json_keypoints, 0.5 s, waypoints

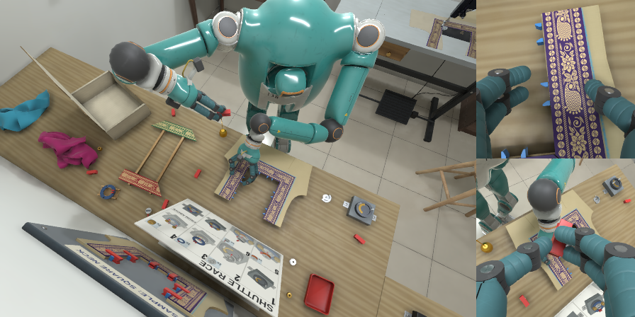R 381 -225 376, -13 66 -74, 81 50 31, 5, tips 0 -12 146, 12 7 146, -12 13 147. L 456 -156 51, 56 -25 -79, -54 -83 -11, 53, tips 0 37 146, 12 -31 146, -12 -35 147. Base. Camera 742 -144 858, -41 -3 -91, -7 100 0
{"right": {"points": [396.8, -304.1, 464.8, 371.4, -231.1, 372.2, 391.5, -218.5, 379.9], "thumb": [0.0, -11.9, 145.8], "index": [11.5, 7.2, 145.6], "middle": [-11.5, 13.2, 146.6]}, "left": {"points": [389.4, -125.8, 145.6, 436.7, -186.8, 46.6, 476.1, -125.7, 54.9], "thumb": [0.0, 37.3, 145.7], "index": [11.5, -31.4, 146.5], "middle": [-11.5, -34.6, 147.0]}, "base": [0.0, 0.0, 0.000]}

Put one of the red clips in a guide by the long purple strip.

{"right": {"points": [397.0, -303.0, 465.8, 373.2, -229.5, 373.5, 389.5, -219.5, 379.4], "thumb": [0.0, -9.0, 145.0], "middle": [-11.5, 8.5, 144.8]}, "left": {"points": [389.5, -131.9, 165.7, 438.2, -190.1, 66.5, 475.3, -132.4, 75.0], "thumb": [0.0, 33.0, 145.6], "index": [11.5, -32.5, 146.5], "middle": [-11.5, -35.2, 147.1]}, "base": [0.0, -0.1, -0.001]}
